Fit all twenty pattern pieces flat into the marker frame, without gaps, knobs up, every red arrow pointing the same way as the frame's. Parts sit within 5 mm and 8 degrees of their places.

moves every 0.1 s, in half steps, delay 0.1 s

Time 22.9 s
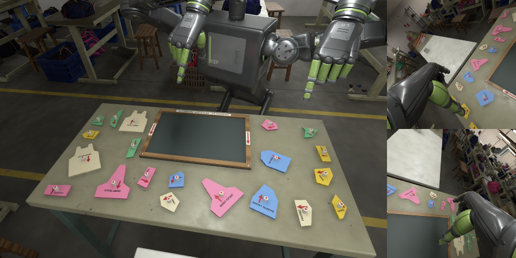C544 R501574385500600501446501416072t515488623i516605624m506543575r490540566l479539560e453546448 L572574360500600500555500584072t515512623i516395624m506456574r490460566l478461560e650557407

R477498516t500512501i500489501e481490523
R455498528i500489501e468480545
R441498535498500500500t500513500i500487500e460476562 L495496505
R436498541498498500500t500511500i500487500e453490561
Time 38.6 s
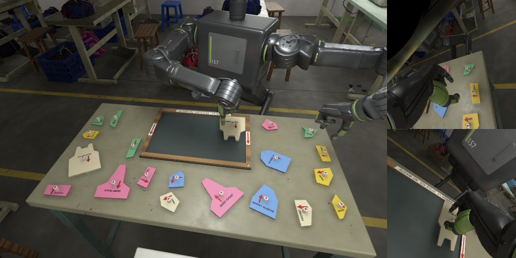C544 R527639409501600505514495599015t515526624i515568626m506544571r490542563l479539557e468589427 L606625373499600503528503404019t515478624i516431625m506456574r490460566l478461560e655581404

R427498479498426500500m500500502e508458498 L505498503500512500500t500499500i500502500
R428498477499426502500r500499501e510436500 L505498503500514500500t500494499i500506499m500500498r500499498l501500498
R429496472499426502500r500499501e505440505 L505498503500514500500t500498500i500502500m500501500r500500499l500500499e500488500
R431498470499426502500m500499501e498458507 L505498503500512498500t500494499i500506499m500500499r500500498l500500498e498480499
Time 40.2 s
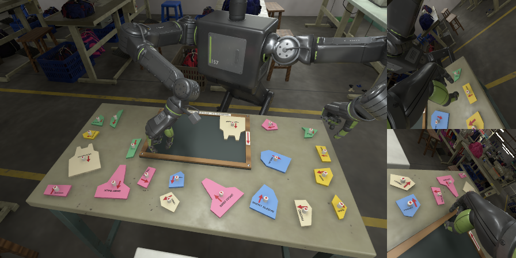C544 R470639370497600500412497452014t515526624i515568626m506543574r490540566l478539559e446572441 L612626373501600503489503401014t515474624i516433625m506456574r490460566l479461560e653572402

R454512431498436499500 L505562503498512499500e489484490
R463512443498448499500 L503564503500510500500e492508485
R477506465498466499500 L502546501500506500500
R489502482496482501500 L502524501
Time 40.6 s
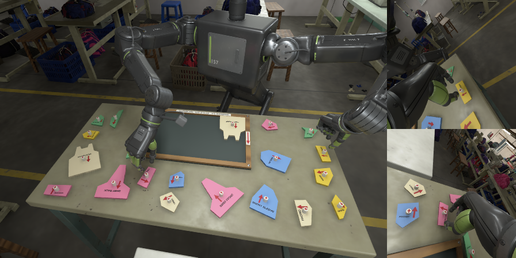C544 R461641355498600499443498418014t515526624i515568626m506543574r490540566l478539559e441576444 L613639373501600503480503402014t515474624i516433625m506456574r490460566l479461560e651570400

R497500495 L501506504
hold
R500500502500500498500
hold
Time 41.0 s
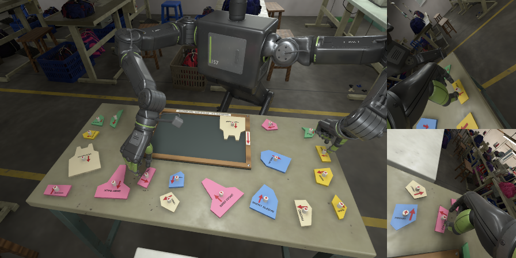C544 R460642352498600498450497413014t515526624i515568626m506543574r490540566l478539559e441578444 L613642373501600503479503402014t515474624i516433625m506456574r490460566l479461560e651571400

hold
hold
hold
hold
L499510502t500496500i500503500
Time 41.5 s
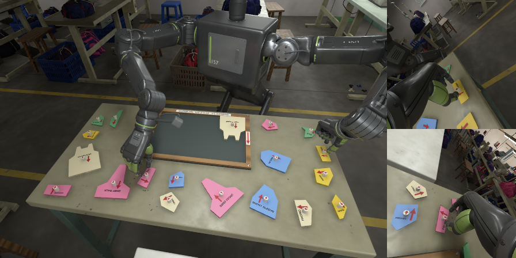C544 R460642352499600498450497413014t515526624i515568626m506543574r490540566l478539559e441578444 L613642373501600503479503402014t515474624i516433625m506456574r490460566l479461560e651571400

L497522503
L499528502
L499524502t500497500i500503500
L499514502t500497500i500503500
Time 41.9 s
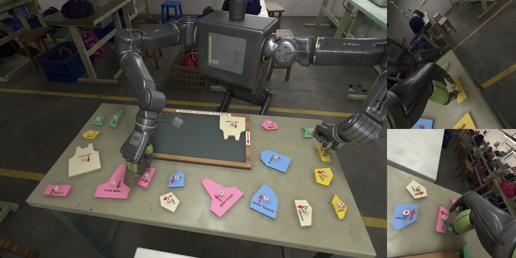C544 R460642352499600498450497413014t515526624i515568626m506543574r490540566l478539559e441578444 L613647373501600503479503402009t515470624i516436625m506456574r490460566l479461560e651574399

L499504502i500503500
R499496502 Lt500497500i500503500
Lt500497500i500503500
Lt500497500i500504500
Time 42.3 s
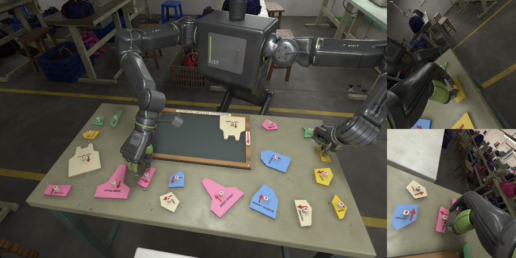C544 R460642352499600498450497413014t515526624i515568626m506543574r490540566l478539559e441578444 L613649373501600503479503402004t515467624i516439625m506456574r490460566l479461560e651575398

Lt500497500i500504500
Lt500499500i500501500
L500498502t500495498i501504498m500500498r500500498l500500498
Lt500494498i501506498m500500497r500500497
Lt500493498i501507498m500500497l501500497
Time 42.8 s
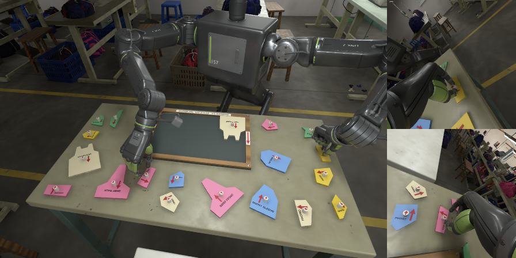C544 R460642352499600498450497413014t515526624i515568626m506543574r490540566l478539559e441578444 L613649373501600503479503402001t515465624i516441625m506456574r490460565l479461559e651575398

Lm500500497r500500497
Lm500500497r500500497l501499498
Lm500500497r500500497l500500498
Lm500500497r500500497l500500498
hold
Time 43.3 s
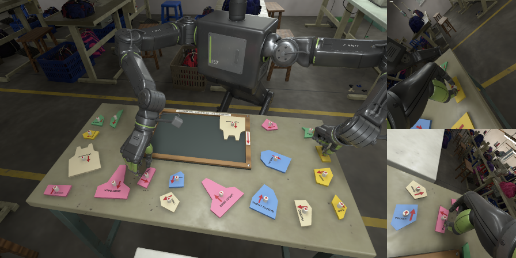C544 R460642352499600498450497413014t515526624i515568626m506543574r490540566l478539559e441578444 L613649373501600503479503402001t515465624i516442625m506456568r490460560l479460555e651575398

L499494502t501493498m500500497r500499498l500499498
L497478503
L491460506500498500500
L467448516500490500500m500499498r499499499l500499499
L439446529500482500500
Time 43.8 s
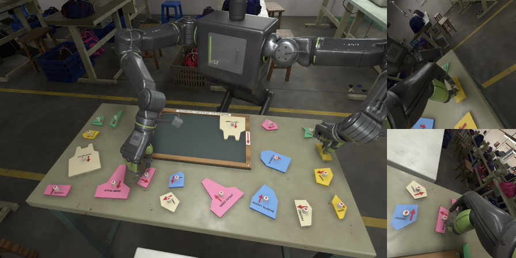C544 R460642352499600498450497413014t515526624i515568626m506543574r490540566l478539559e441578444 L612645373501600503480503402001t515465624i516442625m507456566r491459558l479460553e651573399

L407462542500472500500
L387484551502464500500
L379496553502460501500
L375500554500460502500e457648459
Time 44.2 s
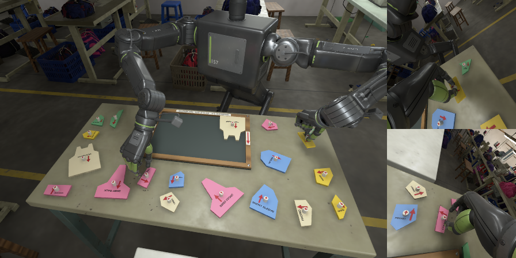C544 R460642352499600498450497413014t515526624i515568626m506543574r490540566l478539559e441578444 L594637381501600502500502400001t515465624i516442625m507455564r490458558l478459552e650583395

L373500554500460500500e438626456
L374500556500460500500
L372500556500460500500
L373500554500460502500
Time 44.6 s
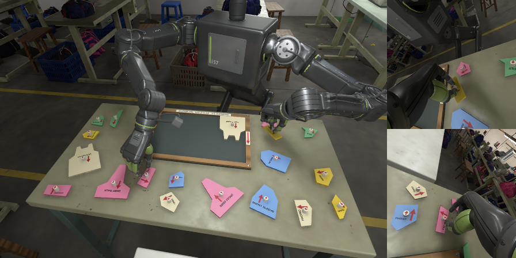C544 R460642352499600498450497413014t515526624i515568626m506543574r490540566l478539559e441578444 L567637392500600502529502404001t515465624i516442625m507455564r490458558l478459552e637611386

L373500554500460502500
L374500556500460502500
L372500556499460502500
L371500555499458502500
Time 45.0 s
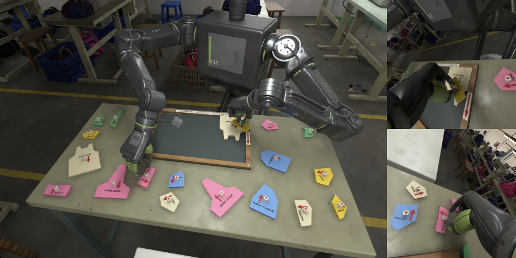C544 R460642352499600498450497413014t515526624i515568626m506543574r490540566l478539559e441578444 L540637404500600502556502417001t515465624i516442625m507455564r490458558l478459552e616623377

L373500554499458502500
L373500554499460502500
L374500556499460502500e366518508
L372500556499460502500e365514521
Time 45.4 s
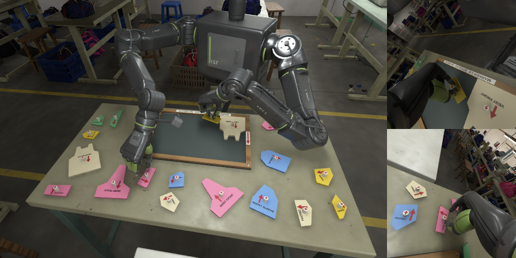C544 R460642352499600498450497413014t515526624i515568626m506543574r490540566l478539559e441578444 L512637415499600502578502437001t515465624i516442625m507455564r490458558l478459552e589629374

L373500554499460502500
L377502553499460502500
L392510547498466500500
L413518538499472502500
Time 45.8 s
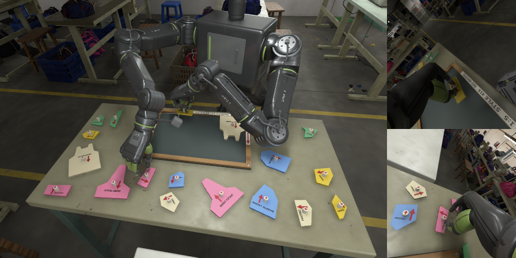C544 R460642352499600498450497413014t515526624i515568626m506543574r490540566l478539559e441578444 L485637426499600502593502463001t515465624i516442625m507455564r490458558l478459552e560630379

L444526524499482502500
L472530513499490502500
L491520504
L499508502
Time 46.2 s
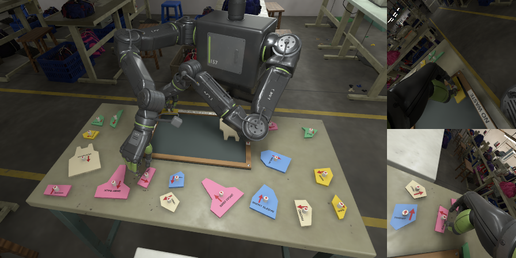C544 R460642352499600498450497413014t515526624i515568626m506543574r490540566l478539559e441578444 L472642432498600501597502477001t515465624i516442625m507455564r490458558l478459552e550631385

hold
hold
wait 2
L502498500
L504498499
